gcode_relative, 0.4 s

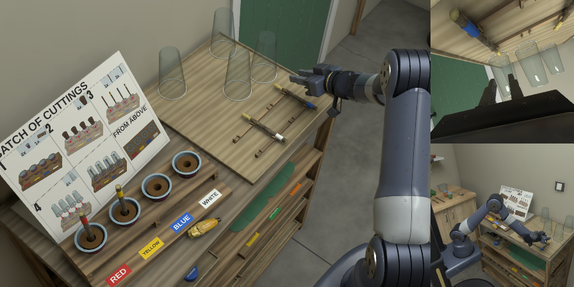R 596 -368 104, 89 -3 -45, 7 99 8, 28. Base. Camera 29 550 1139, 43 -44 -79, -71 -71 1

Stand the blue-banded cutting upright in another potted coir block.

G91 G1 X-32.6 Y-2.5 Z-34.4 A-3.5 B0.9 C6.8 S28.2
